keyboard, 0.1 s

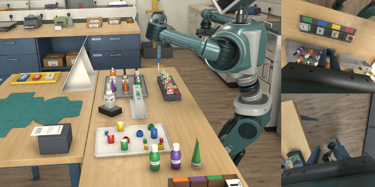R 409 459 2023, 0 100 0, 99 0 15, 52. L 90 432 1715, 0 100 0, 7 0 -100, 12. Base. Camera 650, -1 36 93, 100 2 0

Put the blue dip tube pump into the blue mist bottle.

L> d13 f3 w17 x12
